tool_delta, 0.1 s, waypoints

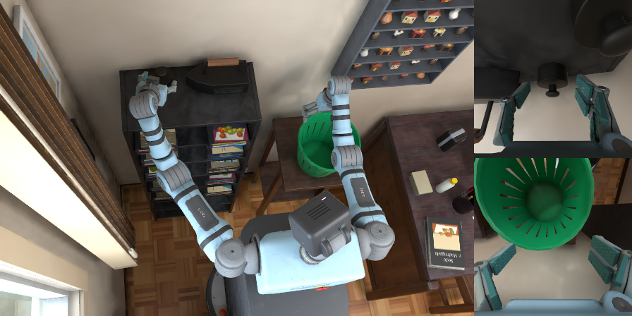R 453 1521 746, 0 100 0, -99 0 -13, 120. L -132 1291 730, 10 69 72, -99 -1 15, 80. Camera 2647, 8 93 35, 100 -9 0

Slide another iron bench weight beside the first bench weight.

R501500499500500500500 L503507472502501501497
